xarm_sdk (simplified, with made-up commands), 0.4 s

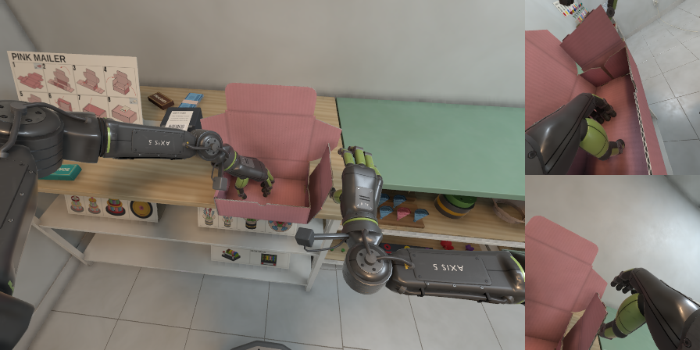R 486 -115 170, 84 11 -54, 55 -16 82, 75, tips 14 2 124, 21 92 125, 4 92 125, -12 92 122, -28 93 108. L 519 83 18, 0 -1 -100, -35 94 -1, 45, tips 14 -17 124, 21 -77 126, 4 -77 126, -13 -78 121, -27 -80 109. Base. Head 7 48. Camera 97 9 574, 66 8 -74, 12 -99 0
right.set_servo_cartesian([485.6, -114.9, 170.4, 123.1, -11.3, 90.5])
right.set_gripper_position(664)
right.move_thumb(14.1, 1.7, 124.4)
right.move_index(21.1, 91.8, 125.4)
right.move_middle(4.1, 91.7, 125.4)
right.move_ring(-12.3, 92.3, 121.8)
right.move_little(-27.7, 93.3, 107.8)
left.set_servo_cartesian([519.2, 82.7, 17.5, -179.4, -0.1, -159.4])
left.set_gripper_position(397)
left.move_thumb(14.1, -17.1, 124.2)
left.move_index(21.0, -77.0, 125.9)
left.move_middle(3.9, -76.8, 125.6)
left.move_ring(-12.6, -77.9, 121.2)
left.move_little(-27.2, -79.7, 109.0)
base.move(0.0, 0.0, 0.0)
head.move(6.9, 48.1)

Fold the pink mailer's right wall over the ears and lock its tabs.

right.set_servo_cartesian([492.1, -91.5, 120.8, 131.0, -13.0, 88.0])
right.set_gripper_position(657)
right.move_thumb(15.3, 3.2, 125.1)
right.move_index(21.0, 91.9, 125.4)
right.move_middle(4.2, 92.2, 125.4)
right.move_ring(-12.3, 92.8, 121.7)
right.move_little(-27.7, 93.5, 107.8)
left.set_servo_cartesian([517.3, 85.0, 4.9, -179.5, -0.3, -159.6])
left.set_gripper_position(266)
left.move_thumb(14.2, -22.7, 123.7)
left.move_index(21.1, -78.0, 124.9)
left.move_middle(3.9, -77.9, 125.6)
left.move_ring(-12.6, -77.8, 121.2)
left.move_little(-27.2, -79.3, 109.0)
